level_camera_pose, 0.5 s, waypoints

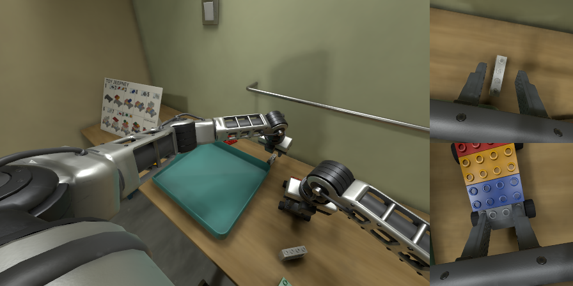R 261 444 250, 14 95 27, 88 0 -47, 30. L 253 419 478, 32 87 36, 75 0 -67, 39. Base. Head 35 38. Camera 1246, 0 62 79, 100 0 0
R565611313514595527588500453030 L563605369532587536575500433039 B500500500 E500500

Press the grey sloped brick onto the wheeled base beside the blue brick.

R565617312513596524588500453001 L563605370532587537575500434039 B499500500
